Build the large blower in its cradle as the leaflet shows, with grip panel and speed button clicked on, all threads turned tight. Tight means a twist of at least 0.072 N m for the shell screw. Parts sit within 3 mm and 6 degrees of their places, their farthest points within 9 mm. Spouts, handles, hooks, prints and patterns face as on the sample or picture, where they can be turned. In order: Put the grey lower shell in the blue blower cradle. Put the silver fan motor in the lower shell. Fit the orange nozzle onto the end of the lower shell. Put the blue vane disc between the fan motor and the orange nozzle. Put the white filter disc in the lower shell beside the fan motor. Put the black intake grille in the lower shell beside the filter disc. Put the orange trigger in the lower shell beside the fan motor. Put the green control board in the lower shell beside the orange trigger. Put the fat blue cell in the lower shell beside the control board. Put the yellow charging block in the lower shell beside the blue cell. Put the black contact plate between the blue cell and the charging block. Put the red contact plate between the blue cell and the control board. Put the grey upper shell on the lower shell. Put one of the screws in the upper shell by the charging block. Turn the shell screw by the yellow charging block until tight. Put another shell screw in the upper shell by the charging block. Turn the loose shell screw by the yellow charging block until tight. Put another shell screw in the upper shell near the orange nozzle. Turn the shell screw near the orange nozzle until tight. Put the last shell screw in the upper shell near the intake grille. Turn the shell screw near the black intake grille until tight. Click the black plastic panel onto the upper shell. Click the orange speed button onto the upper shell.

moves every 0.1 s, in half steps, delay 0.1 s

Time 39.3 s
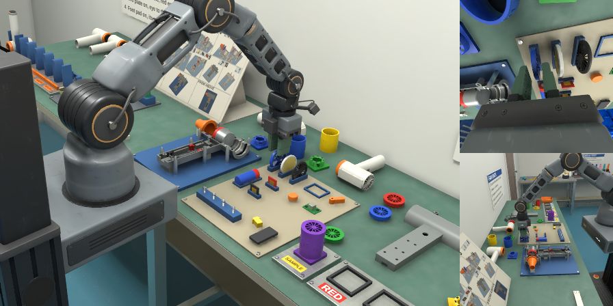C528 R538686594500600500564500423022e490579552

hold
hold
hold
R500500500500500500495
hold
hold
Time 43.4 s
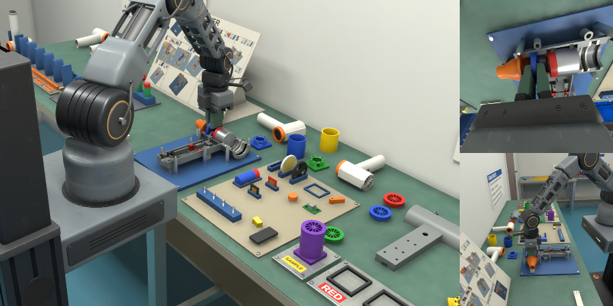C528 R494684623499600499564500423007e468576567

R500508500
hold
hold
R500502500500500500506
hold
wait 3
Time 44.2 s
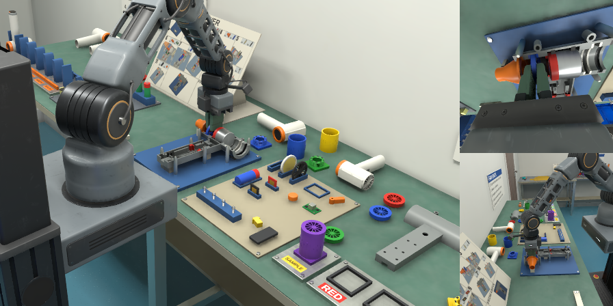C528 R494685623500600499564500423010e468577568

hold
R500490500
R500476500
R500466498
R500466498
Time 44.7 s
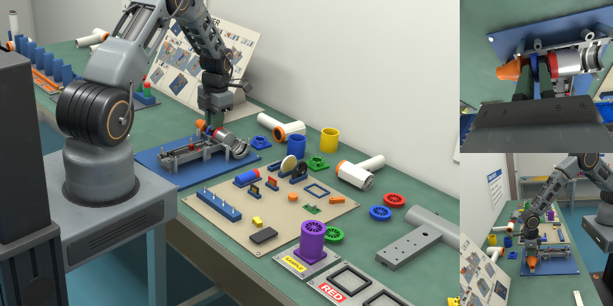C528 R494683623499600499564500423013e467576567

R500476500
hold
R500498500
hold
hold
R506500494500500500507
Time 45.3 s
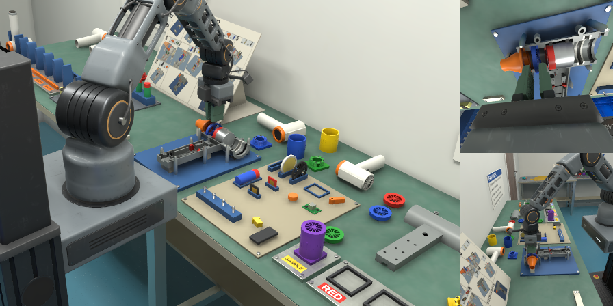C528 R494678623500600499564500423013e466573565

R515500489
R530498478
R545498467
R560500454
R570500445
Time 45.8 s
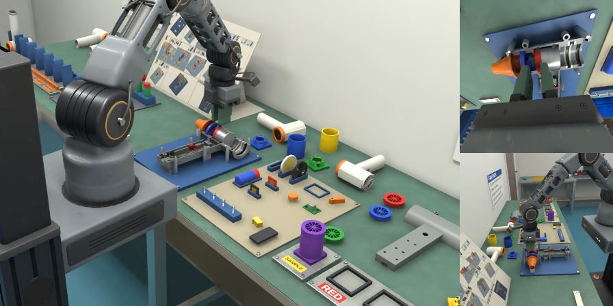C528 R500678619499600499564500423020e469572562

R577500442
R579500440
R579500440
R579500440
R579500440
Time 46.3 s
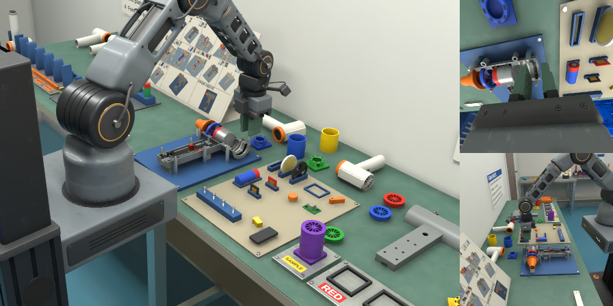C528 R521678603499600500564500423020e479572555

R577500442
R570504447
R560508454
R543514467
R525518482
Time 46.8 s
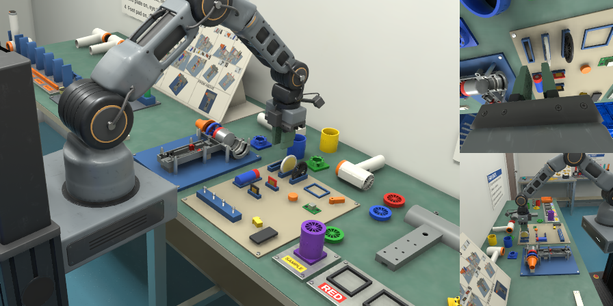C528 R541678589499600500564500423020e489575548

R511514493
hold
hold
R500500500500498500500
hold
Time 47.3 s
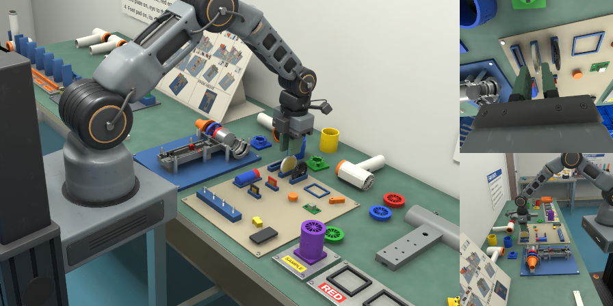C528 R544681586499600500564500423020e492577547

R500500500500500500500
R500502500
R500514500
R500528500
R498532500
R500528500
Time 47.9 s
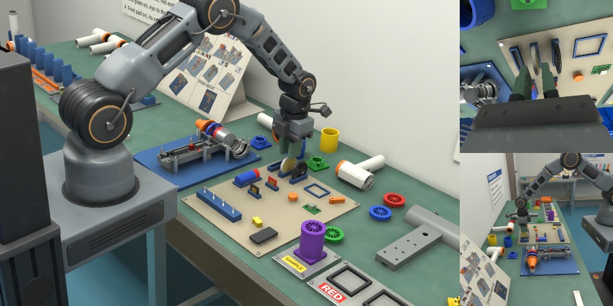C528 R544684586499600500564500423020e493579548

R500516500
hold
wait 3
R500500500500500500496
hold
hold
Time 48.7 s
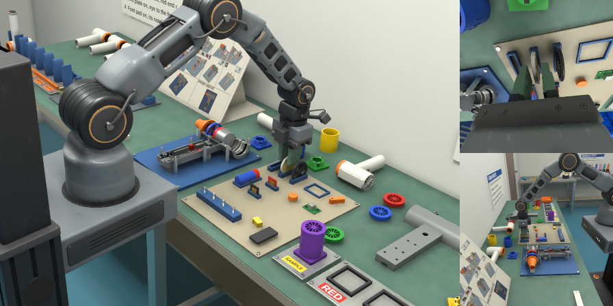C528 R544688586499600500564500423020e494581549

hold
R500500500500500500496
hold
R500500500500500500497
hold
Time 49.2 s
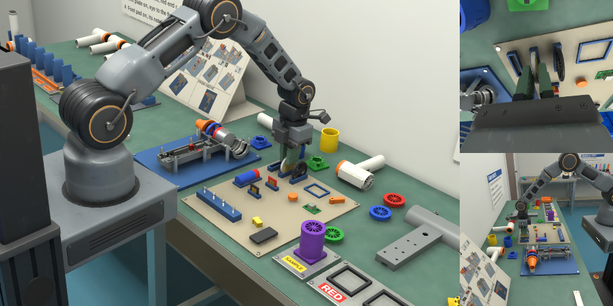C528 R544688586499600500564500423008e494581549

R500500500500500500497
hold
hold
hold
R500490500
R500472500500500500506
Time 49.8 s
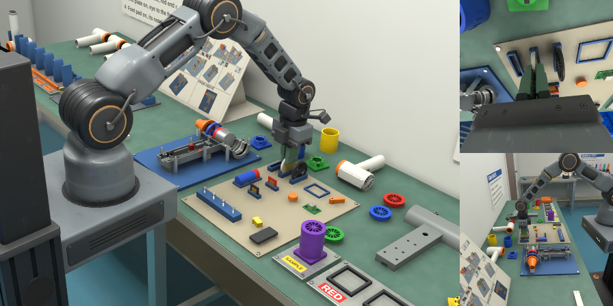C528 R544688586499600500564500423005e494581549

R498448500
R494430502
R477428512
R452438528
R429458543
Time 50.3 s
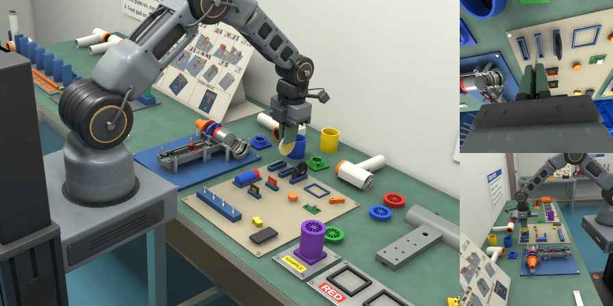C528 R541672588499600500564500423005e488573546

R418482550
R414496552
R412502552
R418508548
R431522541
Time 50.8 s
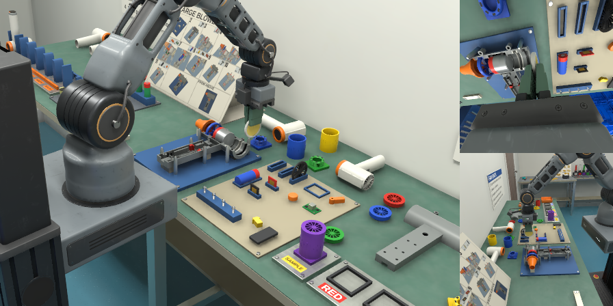C528 R518669601500600499564500423005e476566550

R450532530
R473536516
R492528505
R500514500
hold
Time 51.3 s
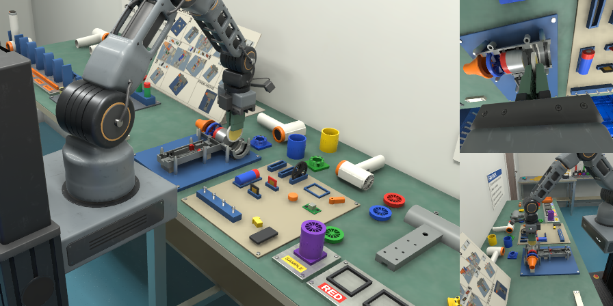C528 R509676606499600499564500423005e473568556

hold
R500512500
R500522500498502500500
R500522500
R500518500500500498500
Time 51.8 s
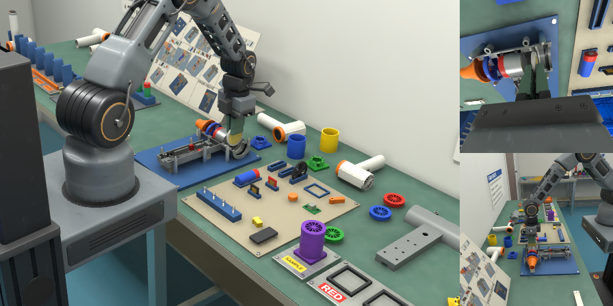C528 R509679606499600498563499423005e474570557

R500516500
R500518500
R500518500
R500516500
hold
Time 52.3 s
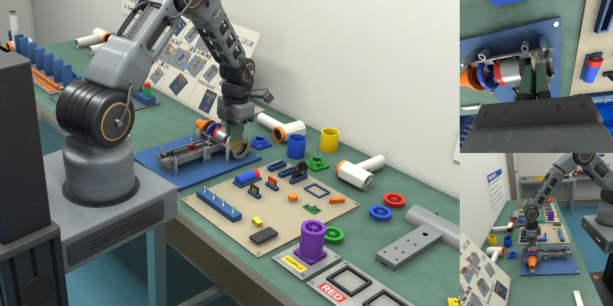C528 R508684606500600499564499423005e475572559

hold
hold
R500500500500500500510
R500500500500500500508
hold
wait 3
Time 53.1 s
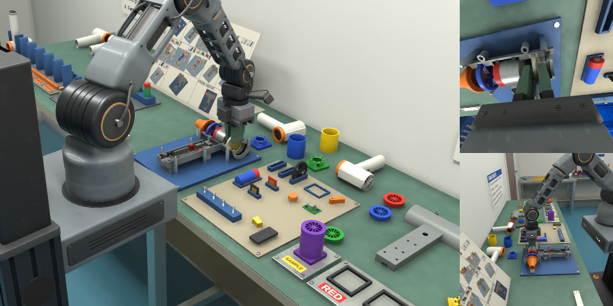C528 R508685606500600499564499423013e475573559

R500492498
R500476498
R500466500
R500466500
R500476500
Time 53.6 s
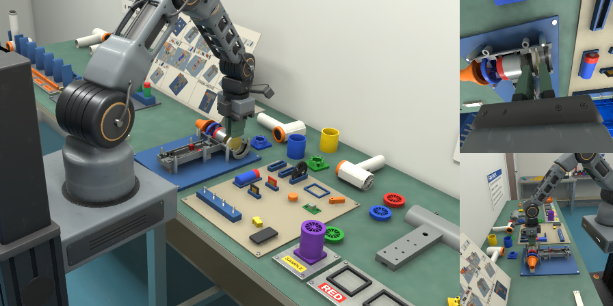C528 R508680606500600499564499423013e474570558

hold
hold
hold
R517500489500500500505
R538500475
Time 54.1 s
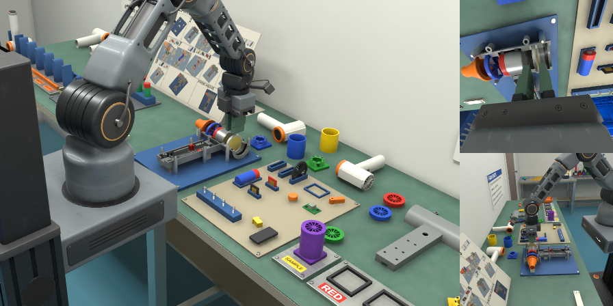C528 R509677606500600499564499423013e473569556

R557500460500500502500
R570500451
R580500446
R585500442
R587500442
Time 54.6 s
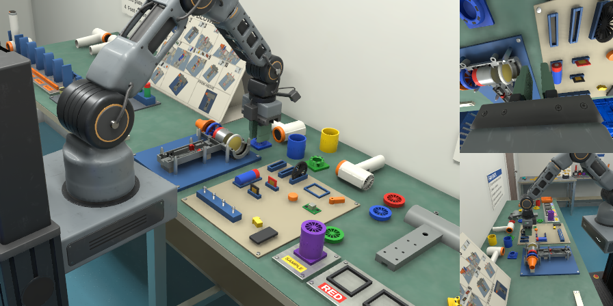C528 R527678594499600499564500423018e481570551

R587500442
R580504446500498500500
R570508453
R549514466
R528520480
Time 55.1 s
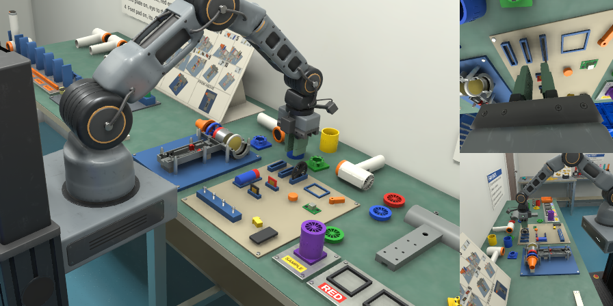C528 R548679580499600499564500423018e492575544

R513514491
hold
hold
hold
hold
R500514502
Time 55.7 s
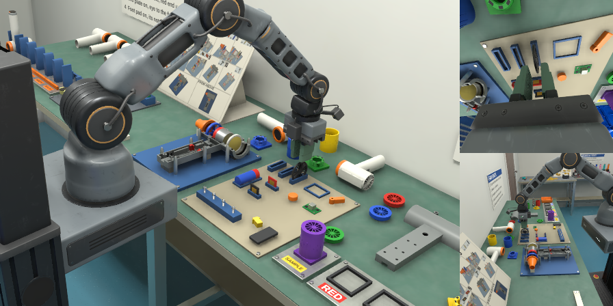C528 R551681578499600499564500423018e495578544

R500528502
R500534500
R500528500
R500516500
hold
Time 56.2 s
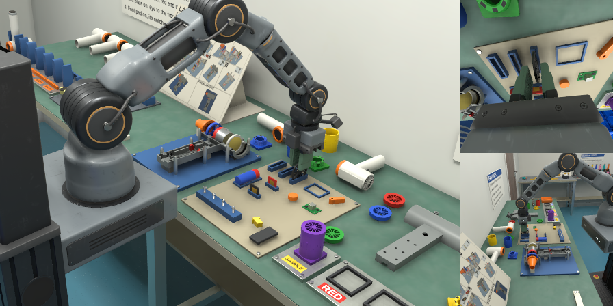C528 R551688579499600499564500423018e497582545

hold
hold
hold
R500500500500500500495
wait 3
R500500500500500500496
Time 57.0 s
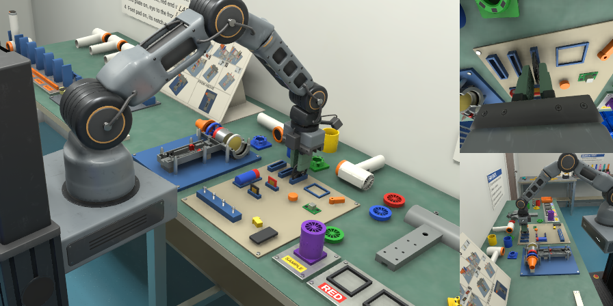C528 R551688579499600499564500423013e497582545

hold
R500500500500500500497
hold
R500496500
R500482500
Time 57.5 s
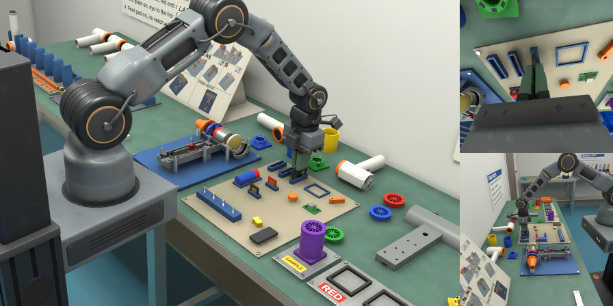C528 R551688579499600499564500423003e497582545

R500464500500500500497
R498446500
R494432504
R477430514500500500505
R456436527
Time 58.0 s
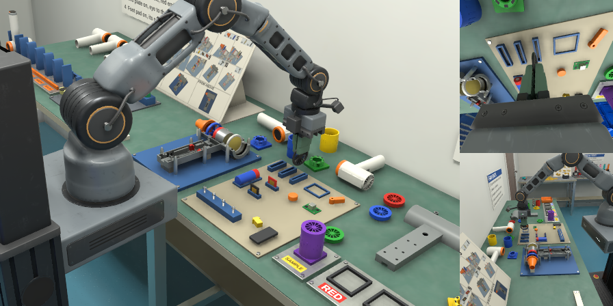C528 R550675579499600499564500423003e493576543

R435460539
R424486548
R420498552
R420500552
R420502550
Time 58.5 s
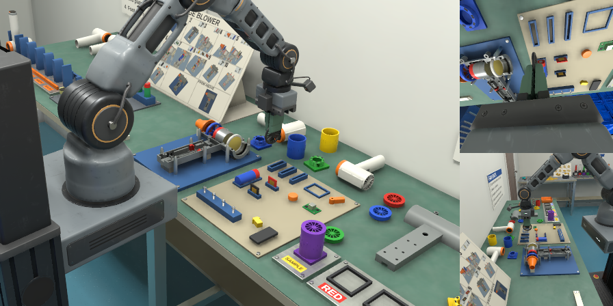C528 R531668591499600499564499423003e482567546

R422506548
R435520541
R449534532
R471538518
R489532507
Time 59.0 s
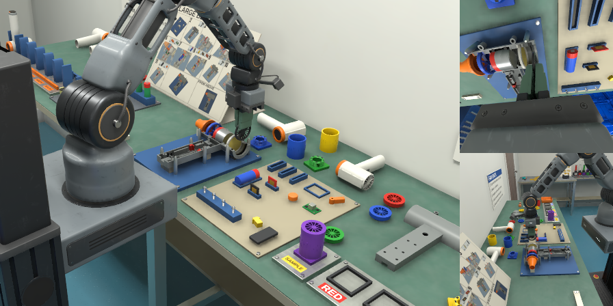C528 R513673602499600499564499423003e474566552

R498520502502500500500
hold
hold
hold
R500512500
R500524500
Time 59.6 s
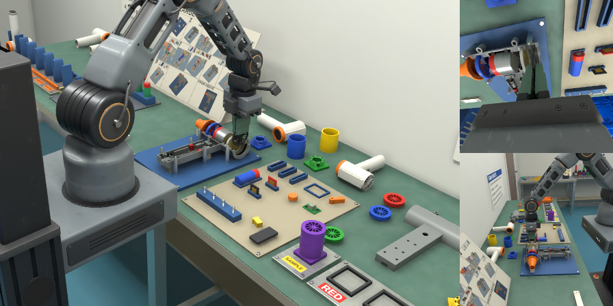C528 R512676602499600500564500423003e475568554

R500524500
R500516500
R500516500
R502518500
R502518500
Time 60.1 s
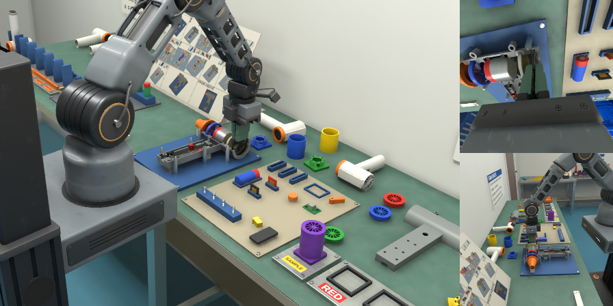C528 R512682602499600500564500423003e476570556

R500514500
hold
R500502500
hold
hold
R500500500500500500510
